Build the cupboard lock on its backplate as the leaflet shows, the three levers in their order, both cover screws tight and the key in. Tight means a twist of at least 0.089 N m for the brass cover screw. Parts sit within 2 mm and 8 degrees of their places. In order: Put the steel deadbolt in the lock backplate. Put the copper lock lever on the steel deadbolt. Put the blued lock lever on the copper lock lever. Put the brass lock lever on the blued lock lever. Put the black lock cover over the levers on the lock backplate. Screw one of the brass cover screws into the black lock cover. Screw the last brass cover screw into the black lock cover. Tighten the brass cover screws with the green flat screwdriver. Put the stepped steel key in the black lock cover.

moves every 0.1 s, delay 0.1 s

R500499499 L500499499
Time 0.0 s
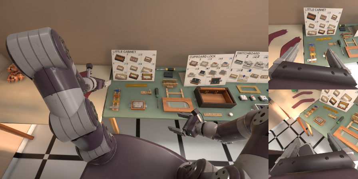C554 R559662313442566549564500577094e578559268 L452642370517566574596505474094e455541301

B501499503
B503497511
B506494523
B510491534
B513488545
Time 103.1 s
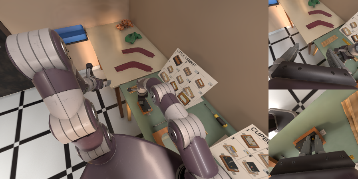C554 R516706369501600500482500598016e533605318 L452642370517566573596505474094e456541300

R500499498500445501500
R500499499500445500500
R501499499500445500500
R501499499499444500500
R501499499500445500500
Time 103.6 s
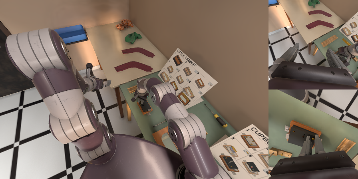C554 R516706369500600500406500534016e533605318 L452642370517566573596505474094e456541300

R500499499500444500500
R500499498500444500500
R501498499500445500500
R501499499500444500500
R501499499500445500500
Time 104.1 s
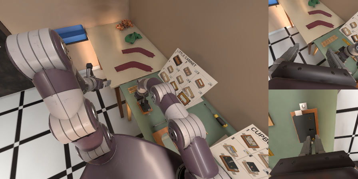C554 R516706369500600500423500436016e533605318 L452642370517566573596505474094e456541300

R500499499500445500500
R500499499500445500500
R501499499500445500500
R501499499500445500500
R501499499500444500500
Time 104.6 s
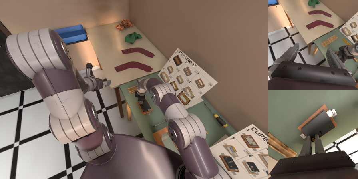C554 R516706369500600500516500401016e533605318 L452642370517566573596505474094e456541300

R500499498500444500500
R500499499500445500500
R500498499500444500500
R501499499500449501500
R501499499500467501500
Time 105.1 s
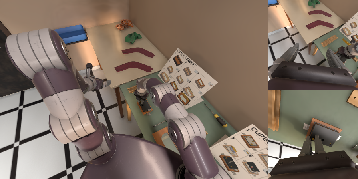C554 R516706369500600500592500462016e533605318 L452642370517566573596505474094e456541300

hold
hold
R500499499501500500490
hold
hold
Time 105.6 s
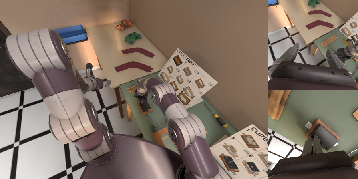C554 R516706369500600500596500472008e533605318 L452642370517566573596505474094e456541300

hold
R501499498500501500497
hold
hold
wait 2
R501499498500523500500
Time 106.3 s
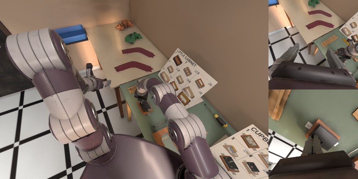C554 R516706369500600500596500471008e533605318 L452642370517566573596505474094e456541300

R501499498500546500500
R501499499500554500500
R501499499500555500500
R501499499500555500500
R500499499500555500500
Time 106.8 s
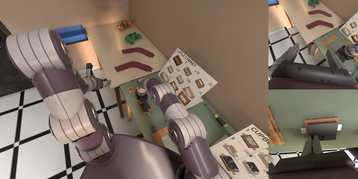C554 R516706369500600500532500405008e533605318 L452642370517566573596505474094e456541300

R500499499500556500500
R500499499500556500500
R501498499500555500500
R501498499500556500500
R501498499501555500500
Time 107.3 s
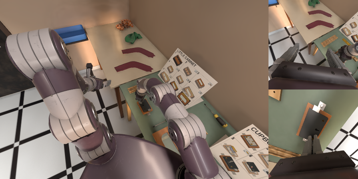C554 R516706369500600500435500424008e533605318 L452642370517566573596505474094e456541300

R501498499501555500500
R501498499500556500500
R501498499500555500500
R501498499500555500500
R501498499501556500500
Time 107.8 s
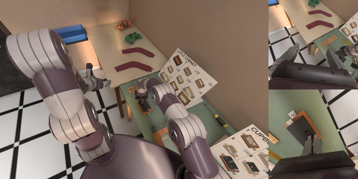C554 R516707369500600500401500517008e533605318 L452642370517566573596505474094e456541300

R501498499501556500500
R501498499500555500500
R501498499500555500500
R501498499501556500500
R501498499501556500500e499497502 Le499500500
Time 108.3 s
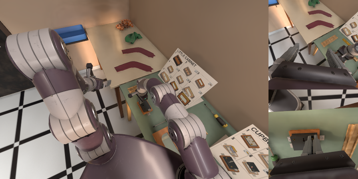C554 R516707369500600500465500594008e533606318 L452642370517566573596505474094e456541300

R501498499500556500500
R501498499500556500504
R501498499501556500500
R500498499501555500500
R500498499500551500514
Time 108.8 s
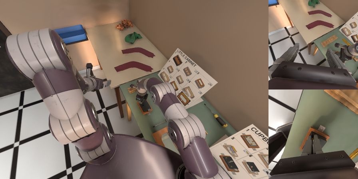C554 R516707369500600500562500578009e533605318 L452642370517566573596505474094e456541300

R501498499500533500508
hold
hold
R500499499500500499500
hold
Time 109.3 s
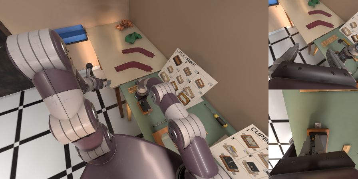C554 R516706369500600500582500557017e533605318 L452642370517566573596505474094e456541300

hold
hold
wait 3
R501494499
R501488498500500501497
R505480498500499501500
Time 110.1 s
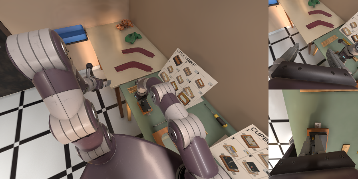C554 R516704369500600500582500557013e533603318 L452642370517566573596505474094e456541300

R510475498500494500500
R513481497500479500500
R516492496500462500500
R520498496499451500500
R524500496500447500500
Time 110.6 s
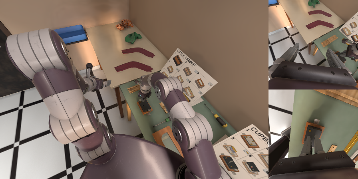C554 R523697368500600500545500589014e537594317 L452642370517566573596505474094e456541300

R527502495500446500500
R528501495500446500500
R528501495500446499500
R527502495500445499500
R527502495499445500500
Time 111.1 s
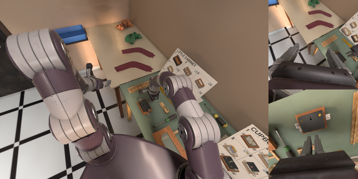C554 R538699366500600501448499585014e545592318 L452642370517566573596505474094e455541300

R527502495499446500500
R528502495500446500500
R528501495500446500500
R527502495500445500500
R526503495500446500500
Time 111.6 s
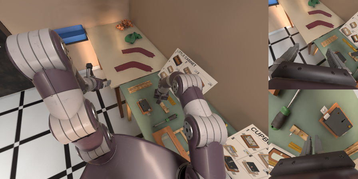C554 R552700364499600500400499501014e554591318 L452642370517566573596505474094e455541300

R522503496500450499500
R518504497501457499500
R514507497500468500500
R511510497500480500500
R508512498500490500500
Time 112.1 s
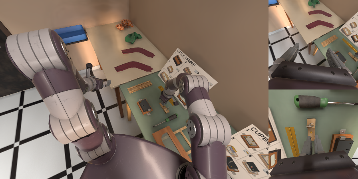C554 R561704363500600500423500437014e560593319 L452642370517566573596505474094e455541300

R505512498
R502509499
R501506499
hold
hold
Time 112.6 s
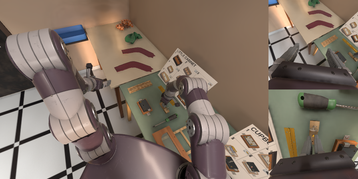C554 R563709363500600500425500434014e561597319 L452642370517566573596505474094e455541300

hold
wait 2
R501505499
R501510498
R501511498
R500508500
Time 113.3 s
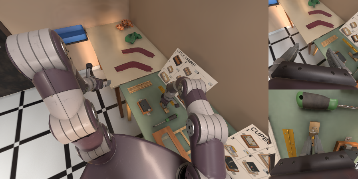C554 R563712363500600500424499434014e561600320 L452642370517566573596505474094e455541300

R500506499
R500503499
R501501499
hold
hold
R500499499501500500487
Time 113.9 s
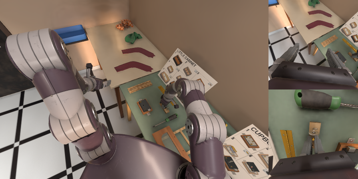C554 R563714363500600500424500434014e561602320 L452642370517566573596505474094e455541300

hold
hold
hold
hold
hold
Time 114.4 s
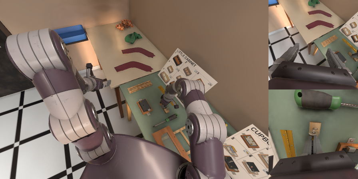C554 R563714363500600501425500434008e561602320 L452642370517566573596505474094e455541300

hold
R500495498
R500490498
R500484499499501500500
R499480499499500500500
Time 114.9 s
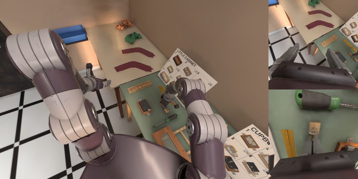C554 R563711362500600501424500435008e561598319 L452642370517566573596505474094e455541300

R494475498500495500500
R485473496500487500500
R472479493500471500500
R460487490500456500500
R452493489500449500500
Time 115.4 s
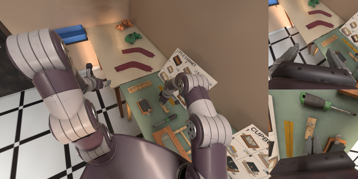C554 R554700361500600501448501415008e553588317 L452642370516566573596505474094e455541300

R449495489500447500500
R451497488499449500500
R456497489499453501500
R468499492500461501500
R479502495500471501500
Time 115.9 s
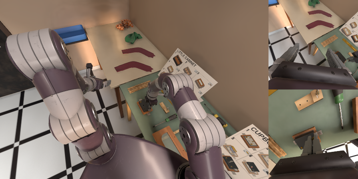C554 R529698355501600500536500407008e539587313 L452642370517566573596505474094e456541300

R486505496500484501500
R490507497
R495507497500499500500
R498504498
R500502499
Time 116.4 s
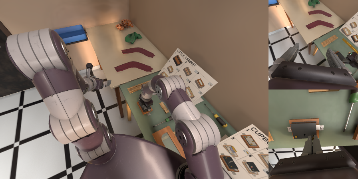C554 R523701354500600500555500416008e535589313 L452642370517566573596505474094e456541300

hold
hold
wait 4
R501500499
R501502499
R501504499
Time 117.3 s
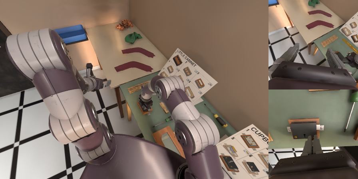C554 R523702354500600500554500416008e535590314 L452642370517566573596505474094e456541300

R501504499
R501504500
R500503499
R500503499
R500503499
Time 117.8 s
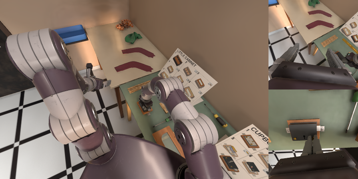C554 R523705354500600500554500416008e535592314 L452642370517566573596505474094e456541300

R501502499
R501499499
hold
hold
hold
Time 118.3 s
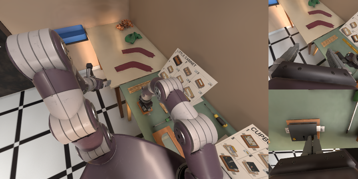C554 R523705354500600500554500416008e535593315 L452642370517566573596505474094e456541300

hold
hold
R500499499501522500500
R500499499501544500500
R500499499500552500500
R501499499500551500500
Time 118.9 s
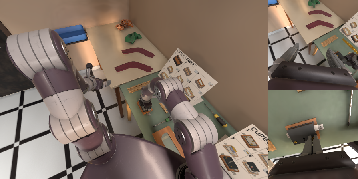C554 R523706354500600500516500401008e535593314 L452642370517566573596505474094e455541300

R501499499500552500500
R501499499500552500500
R501499499500552500500
R501499499500552500500
R501499499500552500500
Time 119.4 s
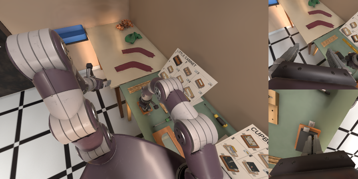C554 R523706354500600500427500431008e535593314 L452642370517566573596505474094e456541300

R501499499500553500500
R500499499500553500500
R500498499500552500500
R500498499501552500500
R500498499501553500500
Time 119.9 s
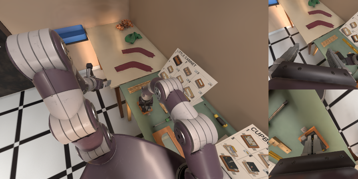C554 R523706354500600500402500522008e535593314 L452642370517566573596505474094e455541300

R500498499501553500500
R500498499500553500500
R500498499500552501500
R500498499501552501500
R500498499501552500500
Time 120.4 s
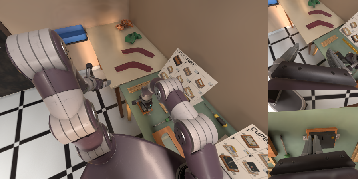C554 R523706354500600500464500593008e535593314 L452642370517566573596505474094e455541300

R500498499500552500500
R500498499500553500500
R500498499501552500500
R500498499501552500500
R500498499500549500500
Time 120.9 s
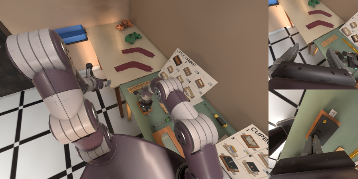C554 R523706354500600500557500582008e535593314 L452642370517566573596505474094e455541300

R500498499500531500500
hold
hold
hold
R500499499
